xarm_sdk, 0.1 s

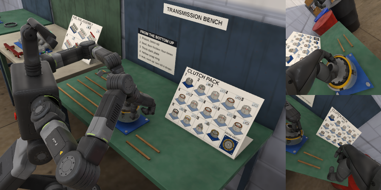R 377 -344 1090, 0 1 -100, 99 17 1, 20, tips 17 22 107, 17 71 108, 6 44 74, -10 41 66, -21 39 60. L 420 -72 975, 1 -1 -100, -39 92 -1, 25, tips 11 -27 124, 24 -62 125, 8 -70 125, -10 -43 56, -22 -42 51. Base. Camera 25 -1057 1713, 37 75 -55, 90 -43 2
right.set_servo_cartesian([377.2, -343.5, 1089.7, 179.7, -0.5, 99.7])
right.set_gripper_position(181)
right.move_thumb(16.6, 22.0, 106.8)
right.move_index(16.7, 71.4, 107.7)
right.move_middle(6.1, 43.6, 74.0)
right.move_ring(-9.8, 40.7, 66.2)
right.move_little(-21.4, 38.7, 59.7)
left.set_servo_cartesian([419.9, -72.2, 974.7, -179.5, 0.2, -157.2])
left.set_gripper_position(217)
left.move_thumb(10.9, -26.7, 123.5)
left.move_index(24.3, -62.3, 124.5)
left.move_middle(7.6, -70.2, 125.2)
left.move_ring(-10.4, -42.7, 55.8)
left.move_little(-21.9, -41.6, 51.1)
base.move(0.0, 0.0, 0.0)

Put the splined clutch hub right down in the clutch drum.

right.set_servo_cartesian([377.6, -343.6, 1089.4, 179.8, -0.5, 99.6])
right.set_gripper_position(182)
right.move_index(16.9, 71.6, 107.6)
right.move_middle(6.1, 43.6, 74.1)
right.move_ring(-9.8, 40.8, 65.8)
right.move_little(-21.0, 39.2, 59.4)
left.set_servo_cartesian([422.3, -71.9, 975.8, -179.6, 0.1, -162.7])
left.set_gripper_position(86)
left.move_thumb(25.4, -65.0, 106.1)
left.move_index(21.2, -46.8, 118.6)
left.move_middle(5.4, -46.3, 114.4)
left.move_ring(-10.6, -43.0, 55.6)
left.move_little(-21.4, -41.6, 51.1)
base.move(-0.1, 0.1, 0.0)
